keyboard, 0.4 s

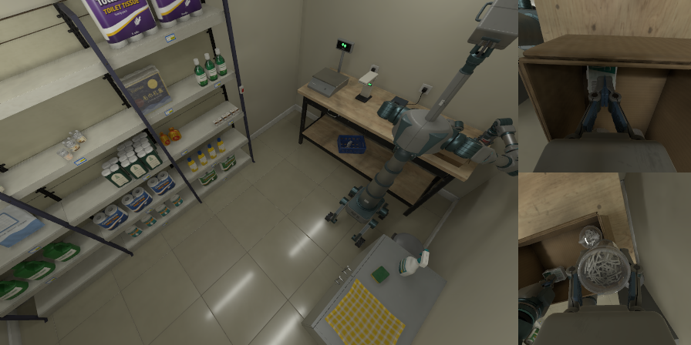R 1528 1269 1050, 23 96 12, 45 1 -89, 49. L 1326 1407 1174, -11 99 12, 74 0 67, 0. Base. Camera 2365, -7 82 57, 100 8 0

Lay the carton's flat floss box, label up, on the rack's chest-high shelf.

R> x3 L> f6
